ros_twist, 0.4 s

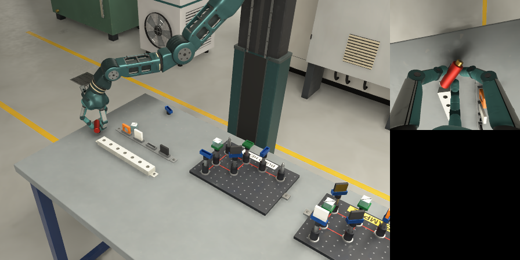R 581 -278 886, 0 0 -100, -78 63 0, 25, tips 0 -26 153, 16 9 151, -16 9 152. Base. Camera 1305 788 1768, -63 -51 -59, -64 77 2

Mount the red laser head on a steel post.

twist: {linear: {x: -0.011, y: 0.035, z: 0.101}, angular: {x: 0.00, y: 0.00, z: 0.03}}
gripper: {position: 0.009}
thumb: {thumb_x: 0.000, thumb_y: 0.000, thumb_z: 0.000}
index: {index_x: 0.000, index_y: 0.000, index_z: 0.000}
middle: {middle_x: 0.000, middle_y: 0.000, middle_z: 0.000}
cmd_vel: {linear: {x: 0.000, y: 0.000}, angular: {z: 0.000}}
